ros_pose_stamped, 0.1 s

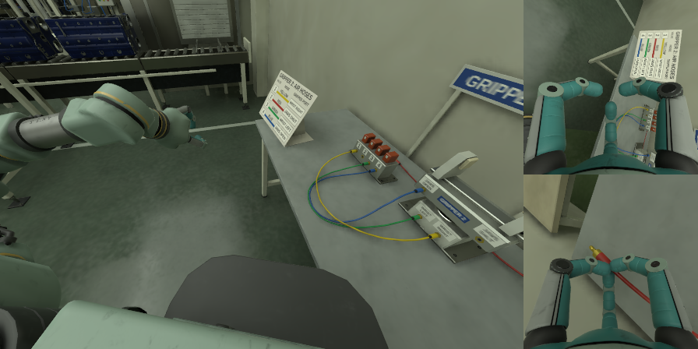R 111 -838 86, -54 -19 -82, 77 28 -58, 3, tips 0 -9 129, 9 2 134, -9 2 134. L 511 279 318, 77 0 -64, 64 0 77, 26, tips 0 21 133, 18 -11 132, -19 -10 132. Base. Camera 103 10 611, 68 11 -73, 15 -99 0
right_pose: {position: {x: 0.1107, y: -0.8378, z: 0.0861}, orientation: {x: -0.547, y: -0.780, z: 0.246, w: 0.175}}
right_gripper: {position: 0.0026}
right_thumb: {thumb_x: 0.0000, thumb_y: -0.0089, thumb_z: 0.1295}
right_index: {index_x: 0.0094, index_y: 0.0019, index_z: 0.1338}
right_middle: {middle_x: -0.0093, middle_y: 0.0016, middle_z: 0.1340}
left_pose: {position: {x: 0.5109, y: 0.2786, z: 0.3178}, orientation: {x: 0.642, y: 0.640, z: 0.298, w: 0.299}}
left_gripper: {position: 0.0265}
left_thumb: {thumb_x: 0.0000, thumb_y: 0.0212, thumb_z: 0.1327}
left_index: {index_x: 0.0181, index_y: -0.0108, index_z: 0.1324}
left_middle: {middle_x: -0.0187, middle_y: -0.0104, middle_z: 0.1322}
base: {forward: 0.0000, left: 0.0000, turn_left: 0.000}

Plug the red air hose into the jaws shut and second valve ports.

right_pose: {position: {x: 0.1164, y: -0.8153, z: 0.0879}, orientation: {x: -0.526, y: -0.795, z: 0.251, w: 0.170}}
right_gripper: {position: 0.0000}
right_thumb: {thumb_x: 0.0000, thumb_y: -0.0070, thumb_z: 0.1285}
right_index: {index_x: -0.0020, index_y: -0.0015, index_z: 0.1260}
right_middle: {middle_x: 0.0019, middle_y: -0.0013, middle_z: 0.1265}
left_pose: {position: {x: 0.5185, y: 0.2598, z: 0.3094}, orientation: {x: 0.619, y: 0.668, z: 0.301, w: 0.285}}
left_thumb: {thumb_x: 0.0000, thumb_y: 0.0211, thumb_z: 0.1326}
left_index: {index_x: 0.0182, index_y: -0.0109, index_z: 0.1323}
left_middle: {middle_x: -0.0183, middle_y: -0.0104, middle_z: 0.1322}
